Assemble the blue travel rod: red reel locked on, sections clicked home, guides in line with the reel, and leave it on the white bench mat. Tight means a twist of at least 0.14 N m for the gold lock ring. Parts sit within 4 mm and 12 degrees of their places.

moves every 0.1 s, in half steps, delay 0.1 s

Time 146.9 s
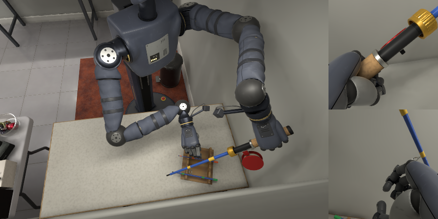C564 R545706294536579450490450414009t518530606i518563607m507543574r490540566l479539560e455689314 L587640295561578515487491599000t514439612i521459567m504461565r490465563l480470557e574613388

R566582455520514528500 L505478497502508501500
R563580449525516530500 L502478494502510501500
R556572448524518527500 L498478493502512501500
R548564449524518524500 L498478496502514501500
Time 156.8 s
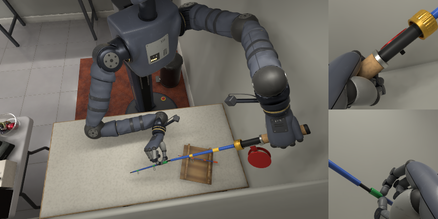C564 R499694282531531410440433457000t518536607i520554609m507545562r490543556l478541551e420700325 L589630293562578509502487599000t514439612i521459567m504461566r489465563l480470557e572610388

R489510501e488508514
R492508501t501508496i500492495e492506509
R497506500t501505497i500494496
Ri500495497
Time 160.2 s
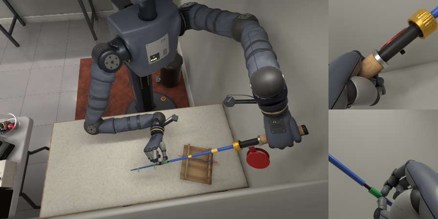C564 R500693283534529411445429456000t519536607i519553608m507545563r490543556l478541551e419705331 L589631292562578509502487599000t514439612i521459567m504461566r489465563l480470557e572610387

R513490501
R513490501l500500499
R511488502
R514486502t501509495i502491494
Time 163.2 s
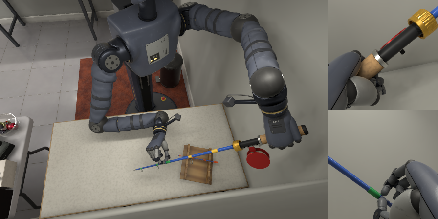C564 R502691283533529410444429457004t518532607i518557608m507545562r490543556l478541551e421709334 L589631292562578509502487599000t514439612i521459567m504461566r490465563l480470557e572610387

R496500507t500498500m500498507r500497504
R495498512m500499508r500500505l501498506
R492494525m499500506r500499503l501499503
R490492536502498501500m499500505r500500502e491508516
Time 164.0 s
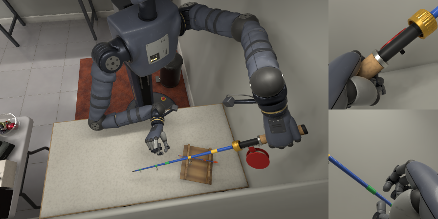C564 R503691295540539417455430445009t518530607i518564608m506543574r490541563l478539558e418711338 L588631293560579508501489599000t514439612i521459567m504461566r490465563l480470557e573611388

R584550513524470527500r500500502 L495504503493496508500
R597556508525474530500e563504483 L497504503495498509500
R604560506526482531500r500499501e585506485 L497502503495498509500
R605560504525490532500e606510492 L499500502498498509500
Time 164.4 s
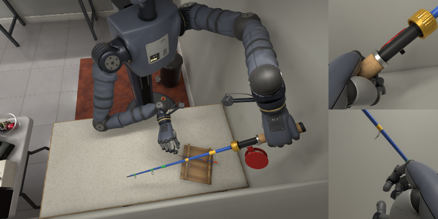C564 R522703299545562436482436425009t518530607i518564608m506543574r490541565l479539559e431712336 L587632293556582507499493600000t514439612i521459567m504461566r490465563l480470557e575611390

R606560503526498534500e623508502 L497498500498500509500
R608560499528504532500e635498510 L497498500498502509500
R609560497529512531500e647480509 L500498500501502508500
R606560497530520529500e651466516 L501498498503504508500
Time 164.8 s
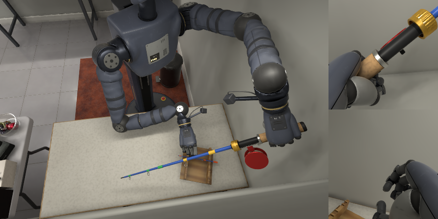C564 R545717299527583451496450414009t518530607i518564608m506543574r490540566l479539559e459712338 L586631293552585505499494600000t514439612i521459567m504461566r490465563l480470557e575611389

R593558497530524526500e645458526 L500496497503504508500
R581556496528526522500e630442521 L498496499502504507500
R561554495524522518500e604434506 L497494500500504506500
R539548492519516514500e574438498 L497496500500502506500
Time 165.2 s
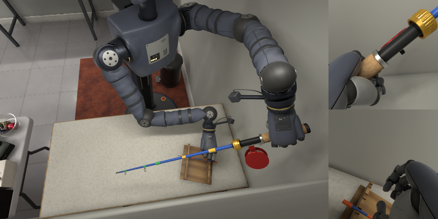C564 R565732299501595469487470406009t518530607i518564608m506543574r490540566l479539559e487701342 L586630292547588506503492600000t514439612i521459567m504461566r490465563l480470557e573611388

R516532490512510508500e541460496 L498498499
R504512495
hold
L497500503
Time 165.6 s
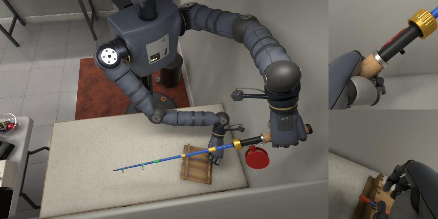C564 R567736298496597475483474405009t518530607i518564608m506543574r490540566l479539559e492696342 L586630292546588506503491600000t514439612i521459567m504461566r490465563l480470557e572611387

hold
R500504500
R498522496e498498493
R494542492e495496490
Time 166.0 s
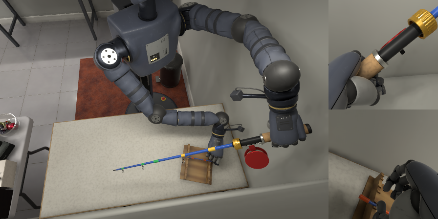C564 R567736298496597474483474405009t518530607i518564608m506543574r490540566l479539559e492696342 L586630292546588506503492600000t514439612i521459567m504461566r490465563l480470557e572611387

R494544489e496494489
R497536492e499490489
R498530493e501492493
R498526493e501494496
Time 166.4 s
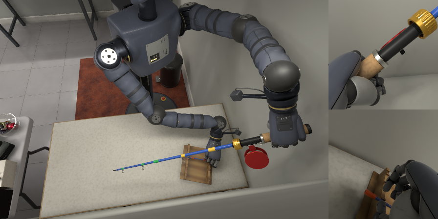C564 R566745296496597474483474405009t518530607i518564608m506543574r490540566l479539559e492695340 L586630292546588506503492600000t514439612i521459567m504461566r490465563l480470557e572611387

R500518497e501496496
hold
hold
Rt498500499
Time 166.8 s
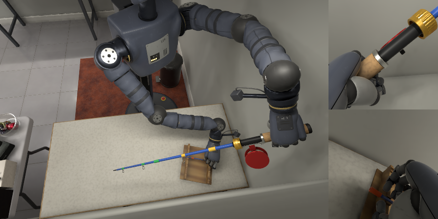C564 R566747295496597475483474405008t519530607i518564608m506543574r490540566l479539559e493694340 L586630292546588506503492600000t514439612i521459567m504461566r490465563l480470557e572611387

Rt498503499i500498500
Rt499505500i501495500
hold
Ri500495500
Rt499502500i500495500
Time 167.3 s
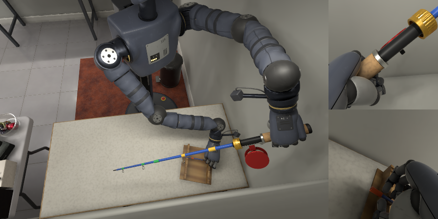C564 R566748295496597475483474405002t519534607i519559608m506543574r490540566l479539559e492694340 L586630292546588506503492600000t514439612i521459567m504461566r490465563l480470557e572611387

Rt499502500i500495500
Rt499502500i501495500
Rt499503500i500495500
Rt499503500i500500499
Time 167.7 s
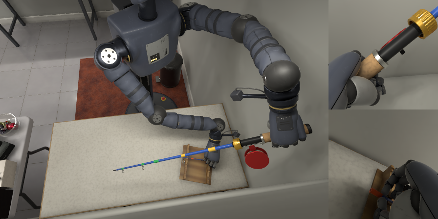C564 R566748295496597474483474405000t518536607i519554609m506543574r490540566l479539559e492694340 L586630292546588506503492600000t514439612i521459567m504461566r490465563l480470557e572611387

Rt500502498i501498498m500500499
Rt500505496i501494496m500500497r500500497l500500498
Rt501507495i502490495
Rt500505497i501494497m500500497r500500497l501500497
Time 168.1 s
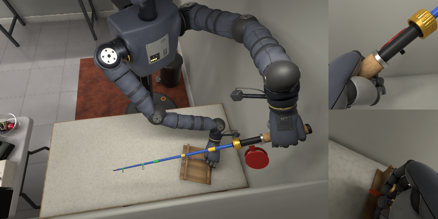C564 R566748295496597474483474405000t518537606i519553608m506543572r490540564l479539558e492694340 L586630292546588506503492600000t514439612i521459567m504461566r490465563l480470557e572611387

Rt500502498i500497498m500500497r500500497
Rm500500497r500500497l501501498
Rm500500497r500500497l500500498
Rt500502499m500500497r500500497l500500498
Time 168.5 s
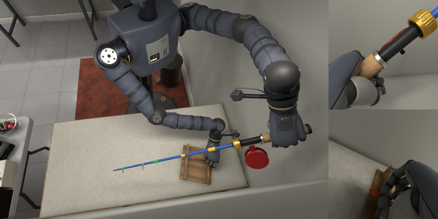C564 R566748295496597474483474405000t518537606i519553607m506543569r490540561l479540555e492694340 L586630292546588506503492600000t514439612i521459567m504461566r490465563l480470557e572611387

hold
Rm500500497r500501498l500501498
hold
R502500501
Rm500501499r499501499l500501499
hold
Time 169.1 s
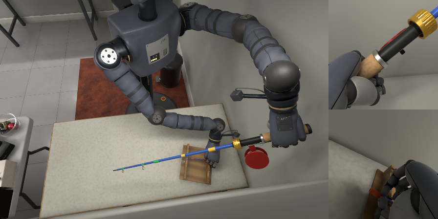C564 R566747295496597474483474405000t518537606i519553607m506543564r490541558l479541552e492694340 L586630292546588506503491600000t514439612i521459567m504461566r490465563l480470557e572611387

hold
R502494501r500502499
R502484501e498488487
R500472500e496482478
R497460500t500504499e492488479
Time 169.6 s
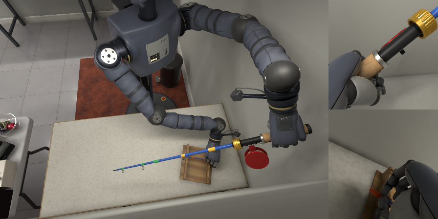C564 R566744295497597474484474405000t518537606i519553607m506544564r490543556l478541552e492692338 L586630292546588506503492600000t514439612i521459567m504461566r490465563l480470557e572611388

R489444504494498500500
R475430507487494499500
R443440514479490500500i501496498
R412458521470484501500t500505497i501494497
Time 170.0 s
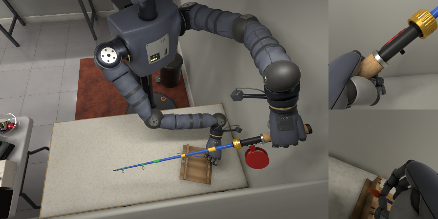C564 R563731296498595468486468406000t518537606i519553607m506544564r490543556l478541552e483694331 L587630292546588506503492600000t514439612i521459567m504461566r490465563l480470557e572611388

R391470521467482501500t500506497m500501499e387518444
R382474519469480499500t501507496i502493496l500500499e382506447
R379480516472482499500t501508496i502492496e378500454
R378484515473484498500i501492495e375500470
